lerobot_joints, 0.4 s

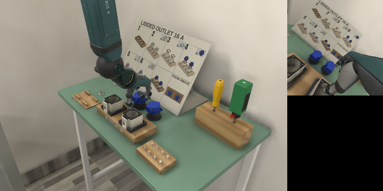R joints 70 61 111 -35 8, 259 -495 110, 11 -7 -99, 23 -97 9, 46, tips 15 5 125, 15 88 126, 6 43 74. Torso joints 838. Base. Camera -411 -177 608, 75 -38 -54, -44 -90 1
{"j1.pos": 70.2, "j2.pos": 61.4, "j3.pos": 111.3, "j4.pos": -35.2, "j5.pos": 7.8, "grip.pos": 48, "thumb_x.pos": 15.2, "thumb_y.pos": 5.2, "thumb_z.pos": 124.6, "index_x.pos": 15.1, "index_y.pos": 88.3, "index_z.pos": 125.5, "middle_x.pos": 6.1, "middle_y.pos": 43.4, "middle_z.pos": 74.0, "t1.pos": 838.1, "forward.pos": 0.0, "left.pos": 0.0, "turn_left.pos": 0.0}

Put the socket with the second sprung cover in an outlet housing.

{"j1.pos": 70.1, "j2.pos": 65.1, "j3.pos": 96.4, "j4.pos": -19.2, "j5.pos": 9.1, "grip.pos": 47, "thumb_x.pos": 15.1, "thumb_y.pos": 5.3, "thumb_z.pos": 124.6, "index_x.pos": 15.2, "index_y.pos": 87.6, "index_z.pos": 125.5, "middle_x.pos": 6.1, "middle_y.pos": 43.4, "middle_z.pos": 74.1, "t1.pos": 838.1, "forward.pos": -0.1, "left.pos": 0.0, "turn_left.pos": 0.0}
